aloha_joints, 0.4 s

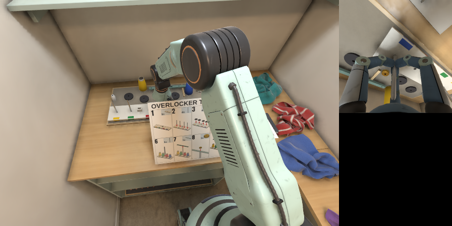R joints -17 45 87 -2 38 -77, 557 178 54, 9 3 -100, -11 99 2, 3, tips 0 -11 130, 7 3 130, -8 4 131. Torso joints 315. Base. Camera 40 200 707, 58 -7 -81, -12 -99 0
[-0.305, 0.780, 1.527, -0.040, 0.668, -1.345, 0.02, 0.000, -0.011, 0.130, 0.007, 0.003, 0.130, -0.008, 0.004, 0.131, 0.315, 0.000, 0.000, 0.000]

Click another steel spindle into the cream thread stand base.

[-0.305, 0.777, 1.527, -0.039, 0.672, -1.346, 0.05, 0.000, -0.014, 0.130, 0.010, 0.005, 0.130, -0.011, 0.005, 0.131, 0.314, 0.000, 0.000, 0.000]
